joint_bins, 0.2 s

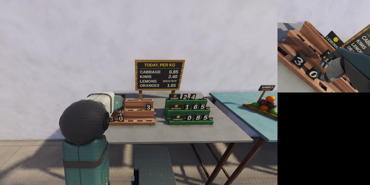R joints 90 12 110 15 -1, 74 -560 105, -1 -10 -99, 1 -99 10, 23, tips 15 28 124, 24 65 126, 7 66 125. Torso joints 491. Base. Head -90 28. Camera -60 81 630, 0 -88 -47, -100 0 0

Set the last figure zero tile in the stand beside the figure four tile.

127 133 132 119 129 38 128 130 128 128 124 128 128 125 128 128 128 128 128 128 128
